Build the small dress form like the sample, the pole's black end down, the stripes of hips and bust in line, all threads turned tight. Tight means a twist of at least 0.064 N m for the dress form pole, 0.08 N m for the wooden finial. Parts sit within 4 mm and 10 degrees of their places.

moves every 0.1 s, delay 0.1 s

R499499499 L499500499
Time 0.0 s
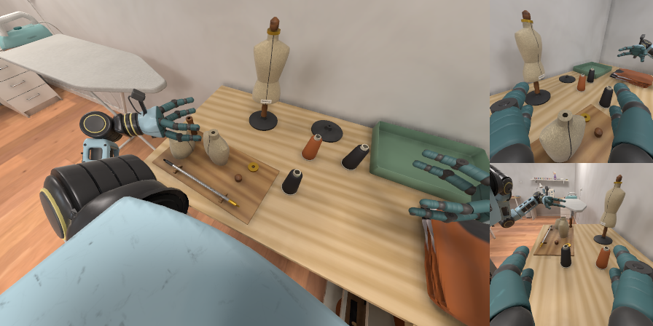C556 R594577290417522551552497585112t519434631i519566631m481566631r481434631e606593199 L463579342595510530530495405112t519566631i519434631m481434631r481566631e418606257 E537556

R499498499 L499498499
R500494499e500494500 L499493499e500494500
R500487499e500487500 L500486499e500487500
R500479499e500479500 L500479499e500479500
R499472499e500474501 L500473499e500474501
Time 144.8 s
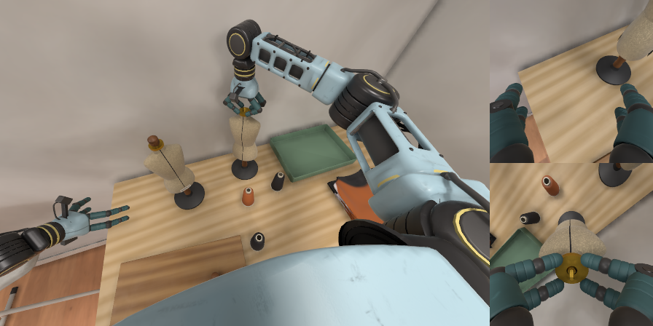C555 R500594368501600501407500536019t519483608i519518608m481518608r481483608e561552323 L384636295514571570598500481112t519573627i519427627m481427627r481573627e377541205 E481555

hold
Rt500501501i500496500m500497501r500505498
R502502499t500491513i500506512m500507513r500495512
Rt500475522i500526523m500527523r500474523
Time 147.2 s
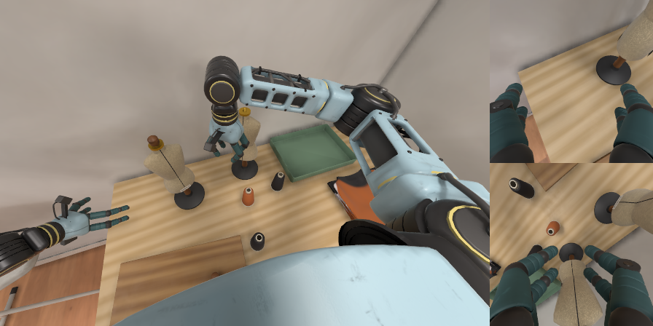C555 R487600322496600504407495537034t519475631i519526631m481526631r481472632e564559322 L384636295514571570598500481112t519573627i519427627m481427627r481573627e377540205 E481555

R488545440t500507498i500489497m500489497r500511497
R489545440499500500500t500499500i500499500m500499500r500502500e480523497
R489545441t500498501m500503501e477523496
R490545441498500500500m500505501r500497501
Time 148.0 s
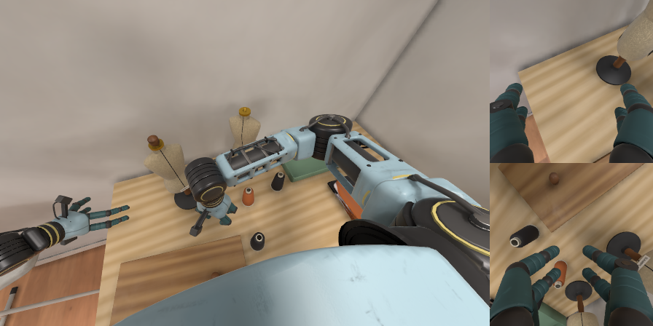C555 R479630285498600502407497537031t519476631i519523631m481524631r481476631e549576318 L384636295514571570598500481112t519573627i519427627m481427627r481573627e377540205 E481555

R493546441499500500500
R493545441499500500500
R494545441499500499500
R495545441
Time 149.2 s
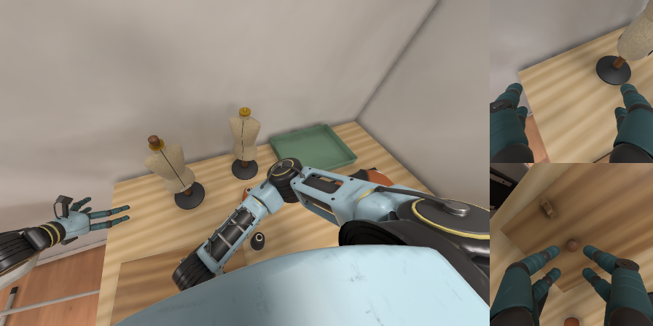C555 R475658249500600500407500536032t519476631i519524631m481524631r481476631e530594301 L384636295514571570598500481112t519573627i519427627m481427627r481573627e377541205 E481555

R501509500
R500520501
R501530501
R501534501500500501500
R501531500
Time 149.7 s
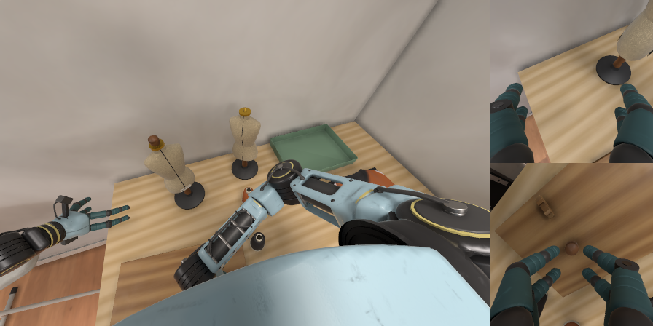C555 R475665249501600500407500536032t519476631i519524631m481524631r481476631e531597299 L384636295514571570598500481112t519573627i519427627m481427627r481573627e377541205 E481555

R501527500
R501522500
R501519500
R501513500
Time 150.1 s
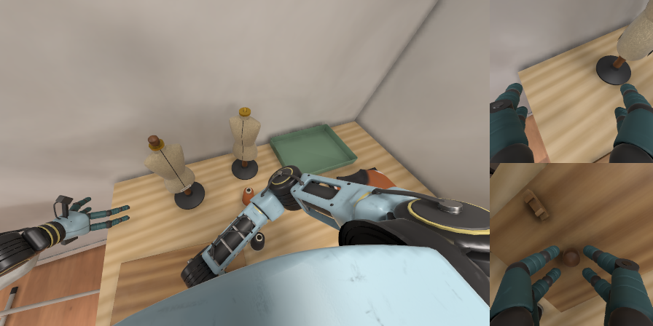C555 R475673249500600500407500536032t519476631i519524631m481524631r481476631e531599297 L384636295514571570598500481112t519573627i519427627m481427627r481573627e377541205 E481555

hold
hold
hold
hold
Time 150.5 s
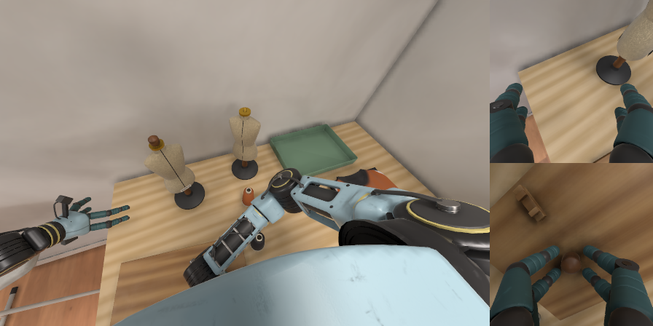C555 R475676249500600500407500536032t519476631i519524631m481524631r481476631e532600296 L384636295514571570598500481112t519573627i519427627m481427627r481573627e377541205 E481555

Rt500505500i500495500m500495500r500505500
hold
Rt500505500i500495500m500495500r500505500
Rt500505500i500495500m500495500r500505500
Rt500505500i500495500m500495500r500505500
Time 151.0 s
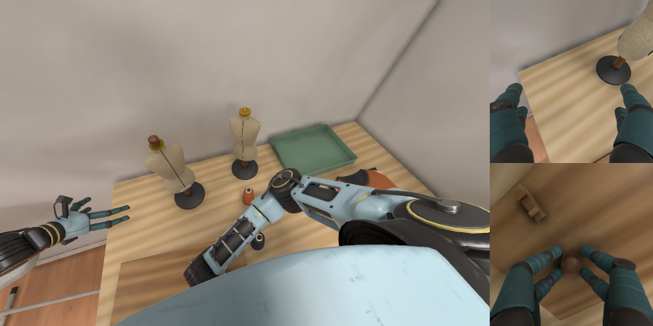C555 R475676249500600500407500536022t519481631i519520631m481520631r481480631e532600296 L384636295514571570598500481112t519573627i519427627m481427627r481573627e377541205 E481555

Rt500505500i500495500m500495500r500505500
Rt500505500i500495500m500495500r500505500
Rt500505500i500495500m500495500r500505500
Rt500505500i500495500m500495500r500505500
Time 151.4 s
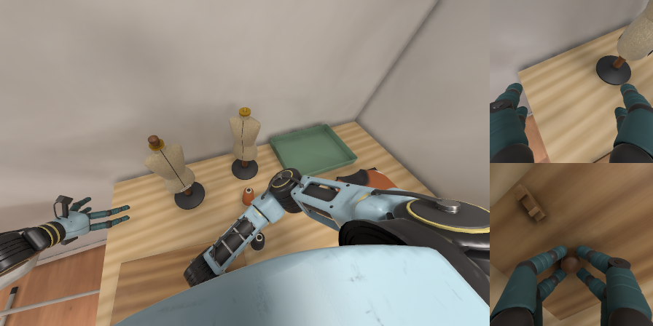C555 R475676249500600500407500536011t519487631i519514631m481514631r481486631e532600297 L384636295514571570598500481112t519573627i519427627m481427627r481573627e377541205 E481555

Rt500506500i500495500m500495500r500505500
Rt500506500i500495500m500495500r500505500
Ri500495500m500499500r500500499
Rt500503498i500496498m500496498r500504498
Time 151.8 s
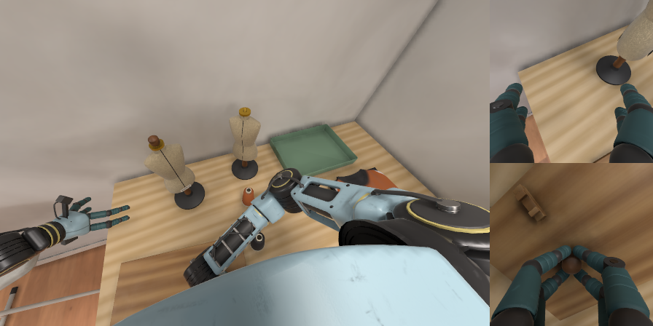C555 R475676249500600500407500536000t519494632i519509632m481510632r481491632e532600297 L384636295514571570598500481112t519573627i519427627m481427627r481573627e377541205 E481555

Rt500509496i500488495m500487495r500513495
Rt500513493i500481490m500481491r500519491
Rt500514493i500480489m500480490r500520490
R501498499r500518491
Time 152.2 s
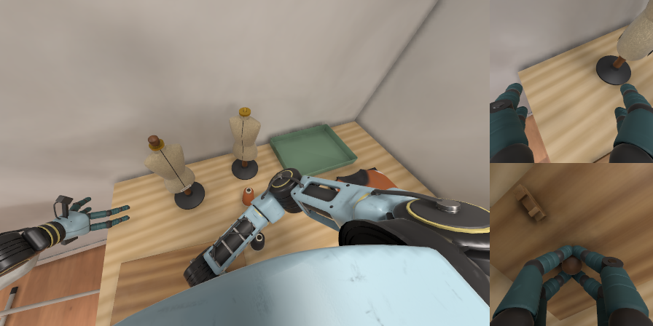C555 R475676249500600500407500536000t519496631i519507631m481506630r481494630e532600297 L384636295514571570598500481112t519573627i519427627m481427627r481573627e377541205 E481555

R501492499t499512494
R501485499e497494506
R501480499
R501479500
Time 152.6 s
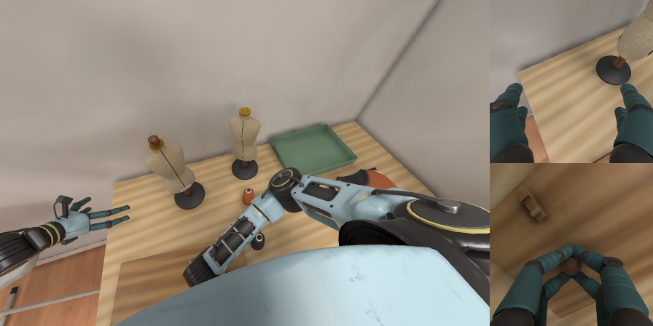C555 R475673249500600500407500536000t519496631i519507631m481506630r481495630e531598298 L384636295514571570598500481112t519573627i519427627m481427627r481573627e377541205 E481555

R501483500
hold
hold
hold
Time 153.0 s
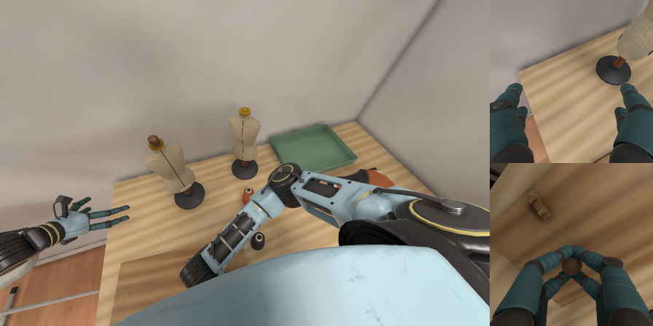C555 R475668249500600500407500536000t519496631i519507631m481506630r481495630e531597299 L384636295514571570598500481112t519573627i519427627m481427627r481573627e377540205 E481555

hold
R503491509500497500500
R505481519500493500500
R507468533500489500500
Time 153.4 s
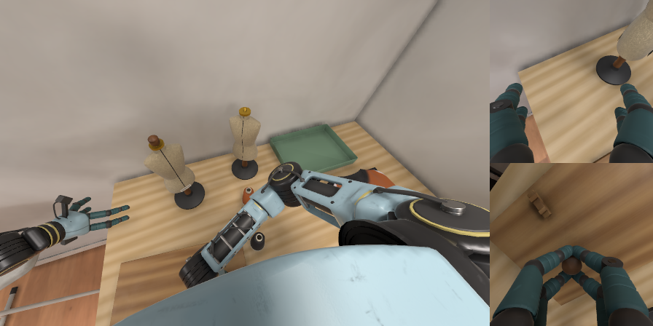C555 R475667251500600500406500535000t519496631i519507631m481506630r481495630e531597300 L384636295514570570598500481112t519573627i519427627m481427627r481573627e378540205 E481555

R510459542500486500500
R511453548500484500500
R511450550500483500500e524460533
R511449550500483500500e525458530
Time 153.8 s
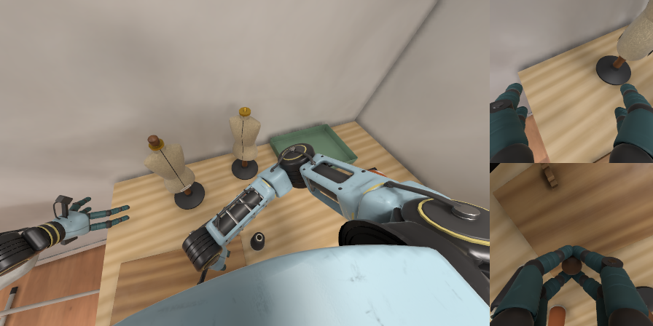C555 R478654263499600499402499521000t519496631i519507631m481506630r481495630e537589309 L384636295514571570598500481112t519573627i519427627m481427627r481573627e377540205 E481555

R511449550500483500500
R511449551500482500500
R511449551501482500500
R511449551501482500500
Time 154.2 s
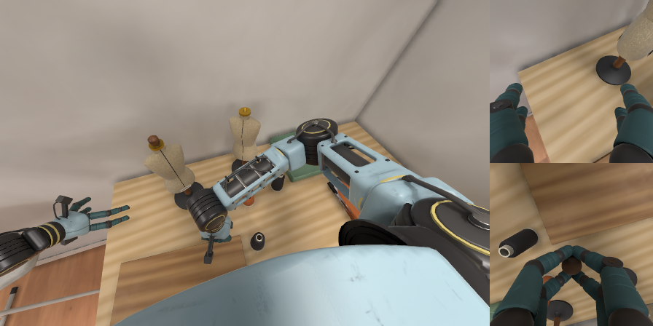C555 R481638280499600499400499502000t519496631i519507631m481506630r481495630e546576318 L384636295514570570598500481112t519573627i519427627m481427627r481573627e377541205 E481555

R511449551501482499500
R511449551500482499500
R511449551500482499500
R511449551500482500500
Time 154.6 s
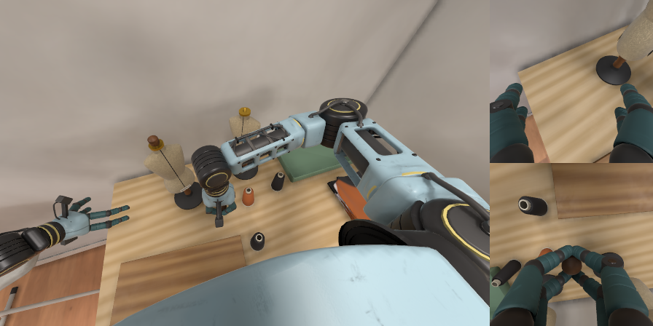C555 R484620298499600499402499479000t519496631i519507631m481506630r481495630e557562322 L384636295514570570598500481112t519573627i519427627m481427627r481573627e377540205 E481555

R512450552500482500500
R512451552500481500500
R512452552501481500500
R512452553501480500500
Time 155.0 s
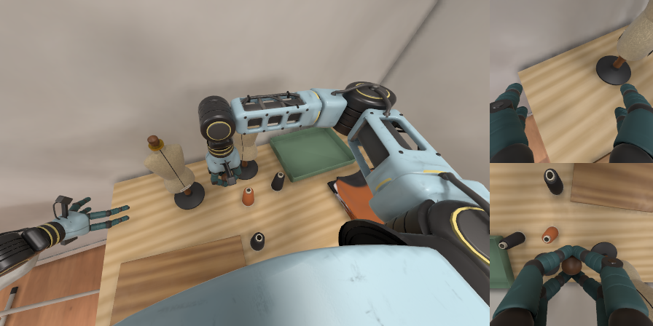C555 R487606313499600499407499462000t519496631i519507631m481506630r481495630e562556323 L384636295514571570598500481112t519573627i519427627m481427627r481573627e377541205 E481555

R513453553501480500500e508477499
R513455554501479500500e505479499
R514457555501478500500e501480499
R515460557501477500500e498481499
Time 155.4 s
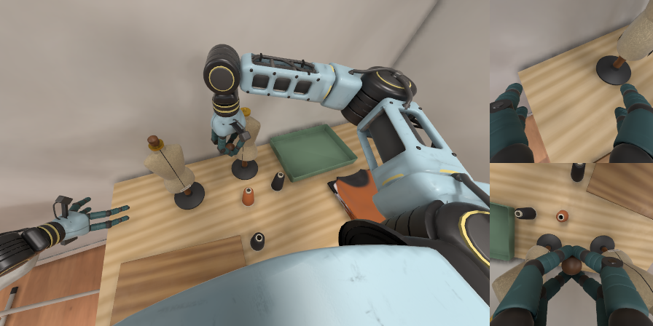C555 R490592330499600499418499443000t519496631i519507631m481506630r481495630e566549322 L384636295514571570598500481112t519573627i519427627m481427627r481573627e377541205 E481555

R516463558501476500500
R516469557501476500500
R516476555501475500500
R517487552501475500500
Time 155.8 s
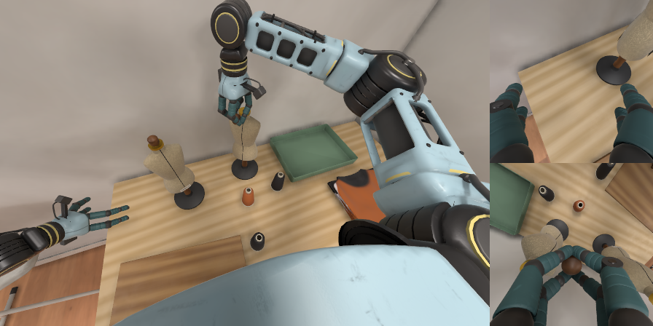C555 R494580349499600498436498423000t519496631i519507631m481506630r481495630e565543322 L384636295514571570598500481112t519573627i519427627m481427627r481573627e377540205 E481555

R517495549502476499500
R516503541502479499500
R513508531502483499500
R509508518
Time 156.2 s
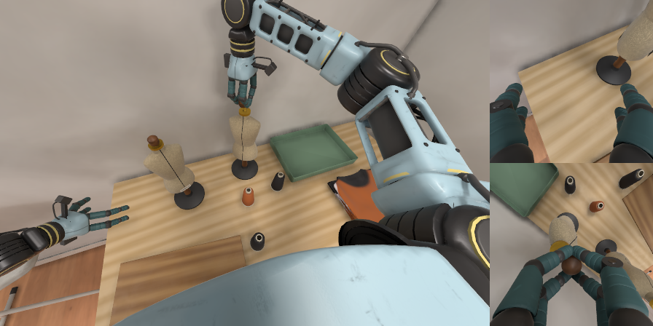C555 R499578364500600499457499410000t519496631i519507631m481506630r481495630e561542322 L384636295514571570598500481112t519573627i519427627m481427627r481573627e377540205 E481555

hold
hold
R501500500
hold
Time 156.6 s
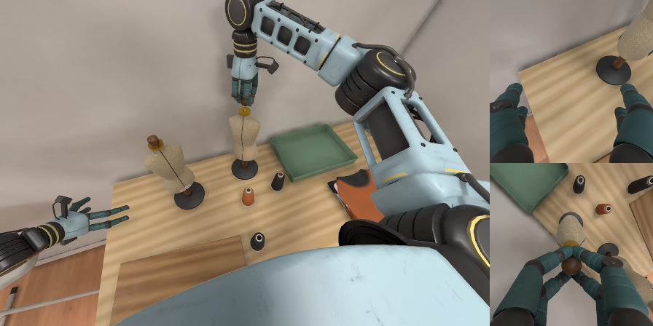C555 R500580367500600500463500407000t519496631i519507631m481506630r481495630e560542322 L384636295514571570598500481112t519573627i519427627m481427627r481573627e377540205 E481555

hold
hold
R501504500
R501508500501499501500
R501511500
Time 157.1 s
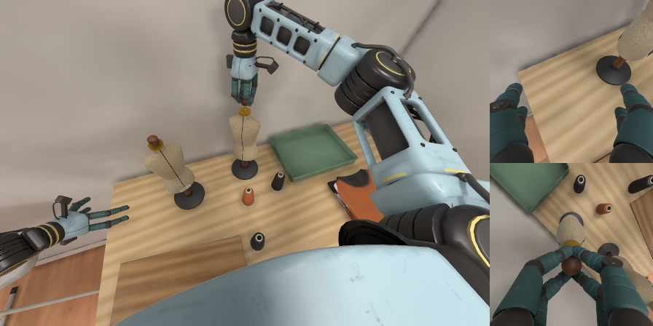C555 R500580368500600500463500407000t519496631i519507631m481506630r481495630e560542322 L384636295514571570598500481112t519573627i519427627m481427627r481573627e377540205 E481555

R502512499
R502512499
R502511499
R501508499
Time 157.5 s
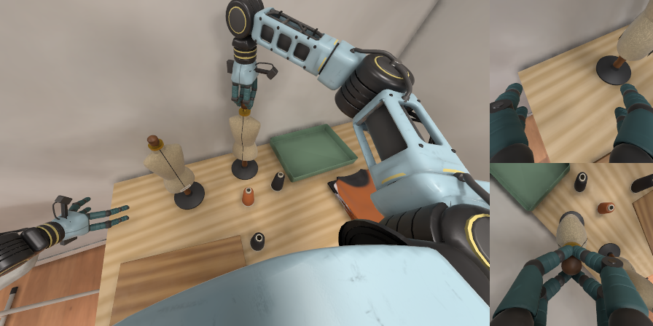C555 R500584368500600501464500407000t519496631i519507631m481506630r481495630e561545323 L384636295514571570598500481112t519573627i519427627m481427627r481573627e377540205 E481555

R501504499
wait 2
Ri500481490
hold
R502501499500506500500
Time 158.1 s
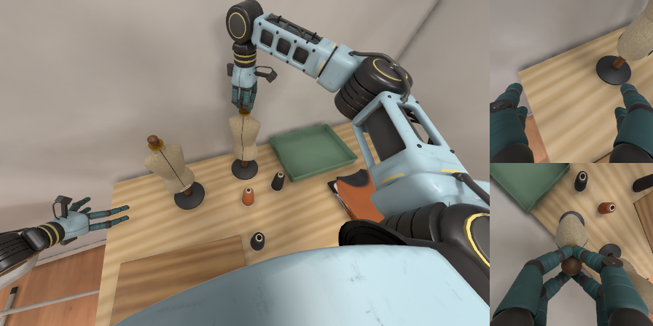C555 R500585368500600501464501407000t519496630i519507631m481506630r481495630e561545323 L384636295514571570598500481112t519573627i519427627m481427627r481573627e377540205 E481555

R502501499500516500500
R502501499500532500500e499498500
R501501499500547501500
R501501500500560501500
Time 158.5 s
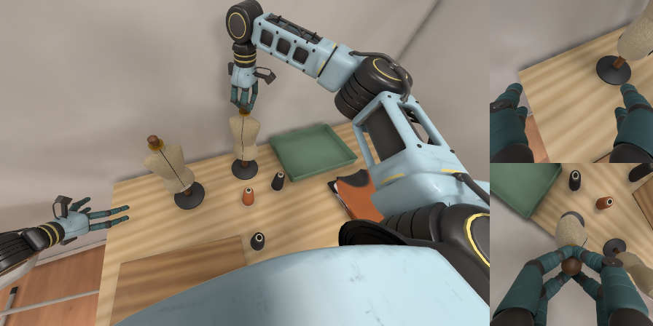C555 R500585368500600501440501420000t519496630i519507631m481506630r481495630e561545323 L384636295514571570598500481112t519573627i519427627m481427627r481573627e377540205 E481555

R502501499500566501500
R502501499500569500500e497499501
R501501499500570500500
R501501500500570500500
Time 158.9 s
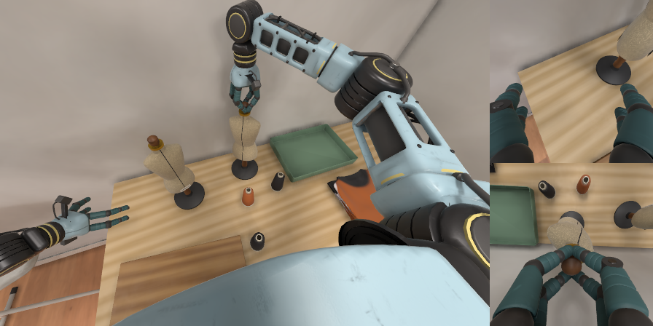C555 R500586368500600501402501480000t519496630i519507631m481506630r481495630e561545323 L384636295514571570598500481112t519573627i519427627m481427627r481573627e377541205 E481555

R501501499500570500500
R502501499500570500500e498500500
R502502499500570500500
R501501500500570500500
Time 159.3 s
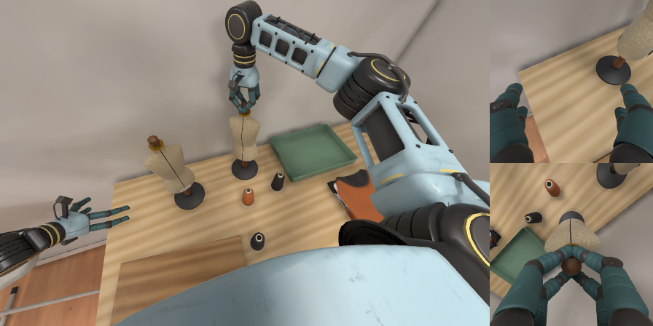C555 R500586368501600500411501545000t519496630i519507631m481506630r481495630e560545323 L384636295514571570598500481112t519573627i519427627m481427627r481573627e377541205 E481555

R501501500500570500500
R501501499500570500500e498500500
R502502499501570500500
R502502499501570500500
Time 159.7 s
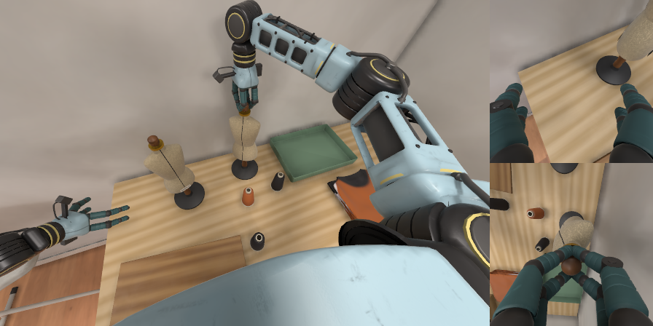C555 R500586368501600499467501594000t519496630i519507631m481506630r481495630e560545323 L384636295514571570598500481112t519573627i519427627m481427627r481573627e377540205 E481555

R502502499500570500500e500499500
R501501500500570500500
R502501500500570500500
R501501500500570500500
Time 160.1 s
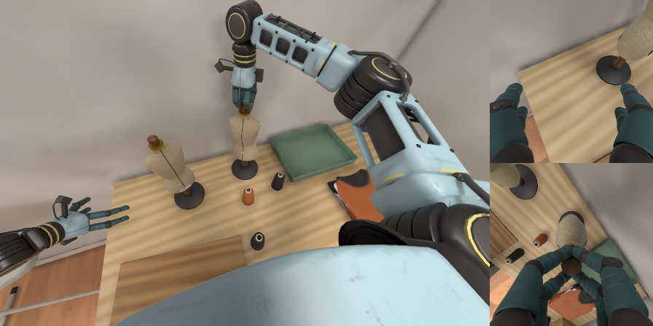C555 R500586368500600500550500587000t519496630i519507631m481506630r481495630e560545323 L384636295514571570598500481112t519573627i519427627m481427627r481573627e377540205 E481555

R502502499500570500500
R502502499500570500500e500500500
R502502499500570500500
R501502500500565500500
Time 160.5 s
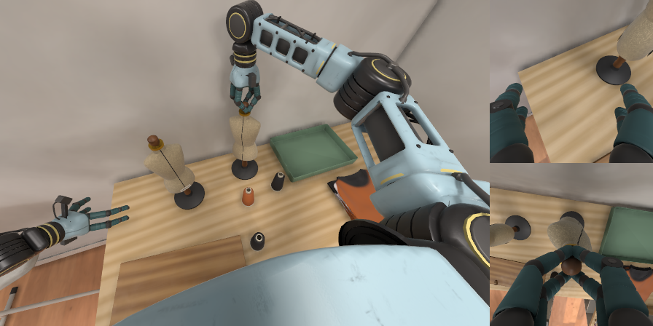C555 R500586368500600500593500538000t519496630i519507631m481506630r481495630e561545323 L384636295514571570598500481112t519573627i519427627m481427627r481573627e377540205 E481555

R501501499500555500500
R502501499500539500500
R502502499500523500500
hold
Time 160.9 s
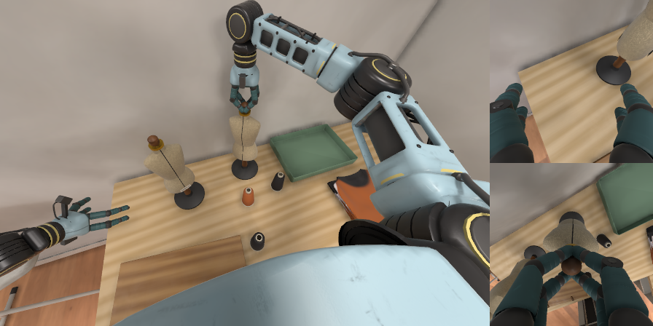C555 R500586368500600500598500482000t519496630i519507631m481506630r481495630e561545323 L384636295514571570598500481112t519573627i519427627m481427627r481573627e377540205 E481555

hold
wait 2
Rm500483491r500517490
R502502500499498500500t499506496i500488494m500489494r500511494
R502502500499488500500t499496499i500500498m500501498r500499498
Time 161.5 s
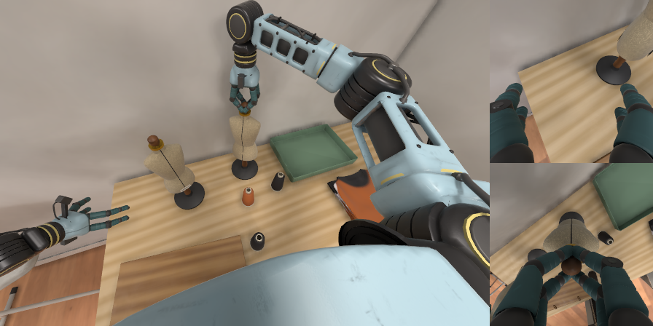C555 R500586368500600500597500476000t519496630i519507631m481506630r481495630e561545323 L384636295514571570598500481112t519573627i519427627m481427627r481573627e377540205 E481555

R502502500499475500500t499489500i500508500m500509500r500491500
R501501499500458500500t499489501i500509501m500510501r500490501e498499500
R501500499500443500500t499490502i500510502m500510502r500490502
R501499499500433500500t500496501i500505501
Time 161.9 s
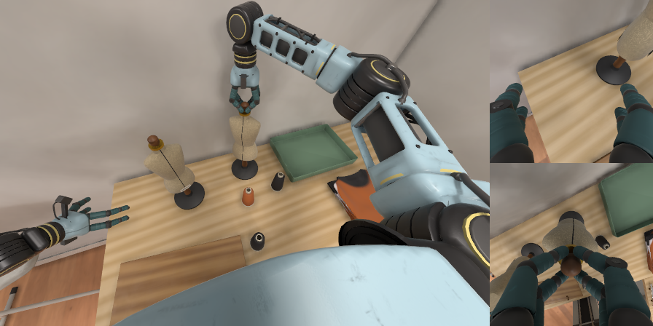C555 R500586368500600499600500505012t518486631i519513631m481513630r481487631e561545323 L384636295514571570598500481112t519573627i519427627m481427627r481573627e377540205 E481555

R501499499500428500500t500499500i500502500m500502500r500498500e499498499
R502499499500427500500t500501500
R502499499500426501500m500499500r500501500
R502500499500426501500
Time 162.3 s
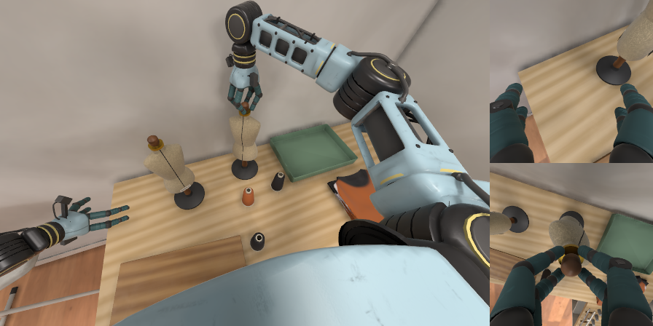C555 R500586368501600499575500567017t518483631i519517631m481517631r481483631e560545323 L384636295514571570598500481112t519573627i519427627m481427627r481573627e377540205 E481555

R501500499500426500500e500499499
R501500499500426500500
R501499499500427500500
R501499499500427500500
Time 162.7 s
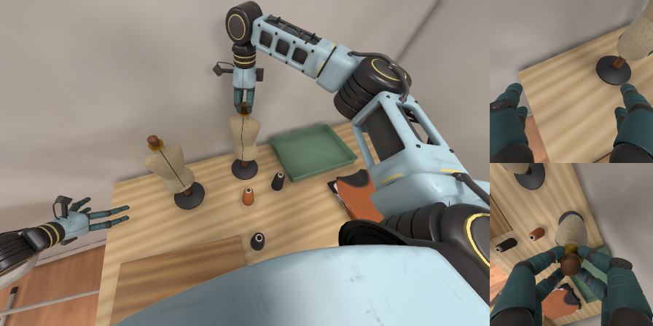C555 R500586368501600500503500600016t518484631i519516631m481516631r481484631e561545323 L384636295514571570598500481112t519573627i519427627m481427627r481573627e377540205 E481555

R502499499500426500500
R502500499500426500500e499499500
R502500499500426500500
R501500499500426500500
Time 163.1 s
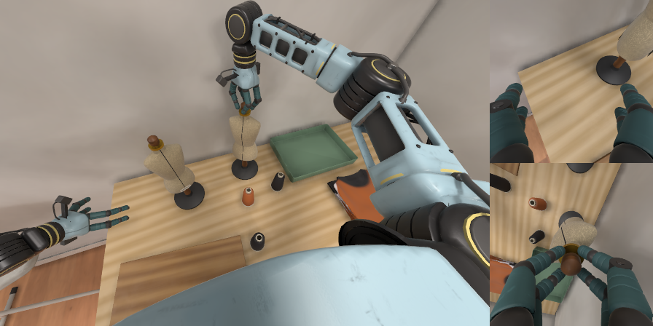C555 R500586368501600500423500563016t518484631i519516631m481516631r481484631e561545323 L384636295514571570598500481112t519573627i519427627m481427627r481573627e377540205 E481555

R501499499500426500500
R501499499500426500500e499498500
R502499499500427500500
R502499499500427500500
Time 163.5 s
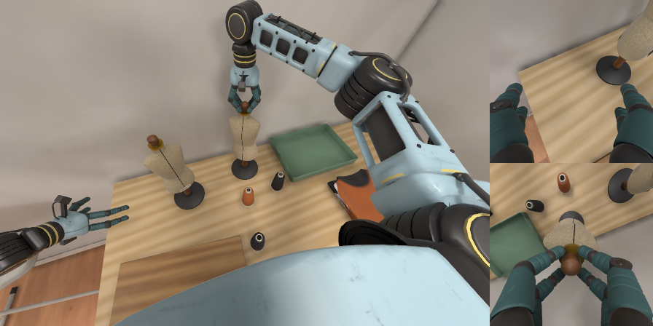C555 R500586368500600501401500487016t518484631i519516631m481516631r481484631e561545323 L384636295514571570598500481112t519573627i519427627m481427627r481573627e377540205 E481555

R502499499500427500500
R502500499500426500500
R501500499500426500500e498499500
R501500499500426500500
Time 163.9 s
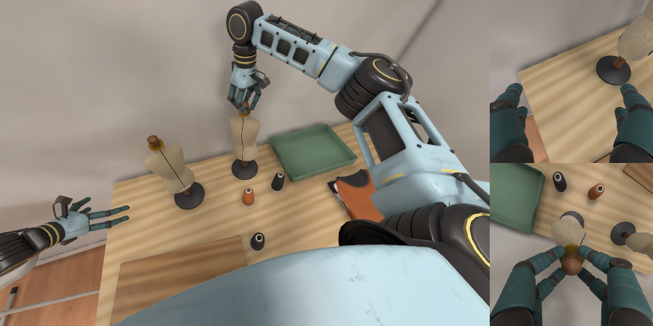C555 R500586368500600500441500420016t518484631i519516631m481516631r481484631e561545323 L384636295514571570598500481112t519573627i519427627m481427627r481573627e377540205 E481555

R501499499500426500500
R502499499500426500500
R502499499500428500500e498499500
R502500499500438500500
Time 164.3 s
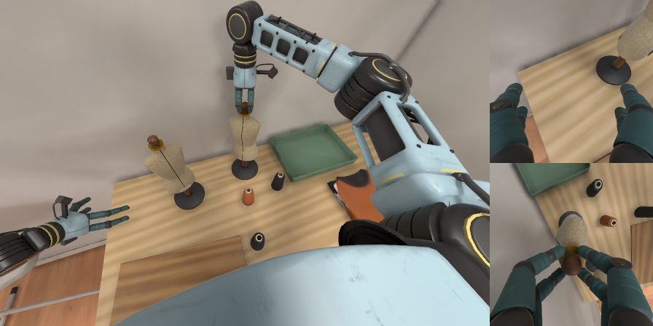C555 R500586368500600500518500402016t518484631i519516631m481516631r481484631e561545323 L384636295514571570598500481112t519573627i519427627m481427627r481573627e377540205 E481555

R501500499500450500500
R501500499500468501500
hold
hold
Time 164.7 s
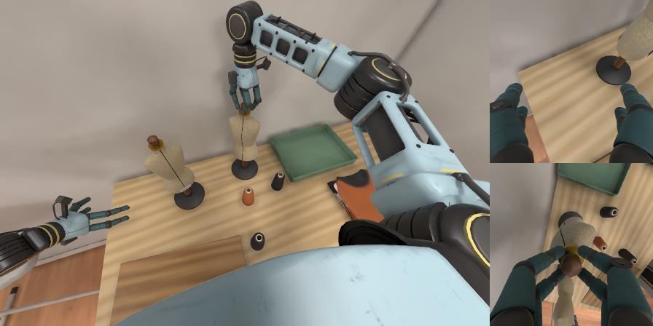C555 R500586368500600499565500424016t518484631i519516631m481516631r481484631e561545323 L384636295514571570598500481112t519573627i519427627m481427627r481573627e377540205 E481555

hold
hold
hold
Rt500506500i500495500m500495500r500506500
hold
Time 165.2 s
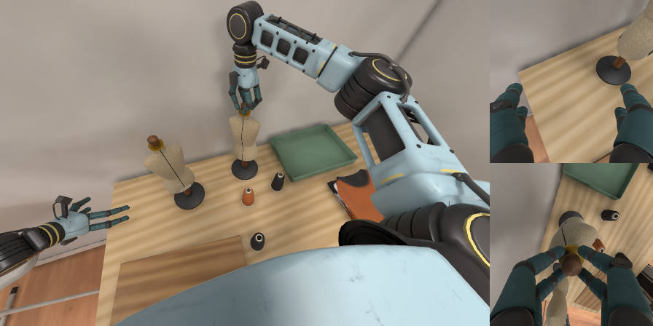C555 R500586368499600499567500426014t518485631i519516631m481515631r481485631e561545323 L384636295514571570598500481112t519573627i519427627m481427627r481573627e377540205 E481555

Rt500506500i500495500m500495500r500506500
Rt500506500i500495500m500495500r500506500
Rt500506500i500495500m500495500r500506500
Rt500501500i500495500m500499500r500501500
